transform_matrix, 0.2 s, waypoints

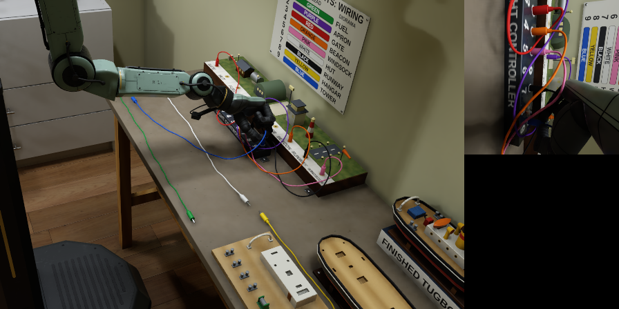R 620 -126 55, 35 -72 -61, 91 42 3, 0, tips 20 43 128, 25 65 130, 8 54 76, -13 51 68. Base. Camera -91 -1141 916, 41 69 -60, 89 -44 10
matrix: -0.233 0.908 0.348 0.620 0.559 0.418 -0.716 -0.126 -0.796 0.028 -0.605 0.055; gripper: 0.000; thumb: 0.020 0.043 0.128; index: 0.025 0.065 0.130; middle: 0.008 0.054 0.076; ring: -0.013 0.051 0.068
base: 0.000 0.000 0.000

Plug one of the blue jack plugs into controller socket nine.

matrix: -0.242 0.909 0.341 0.616 0.557 0.417 -0.718 -0.128 -0.794 0.016 -0.607 0.048; thumb: 0.024 0.060 0.119; index: 0.028 0.049 0.121; middle: 0.008 0.053 0.076
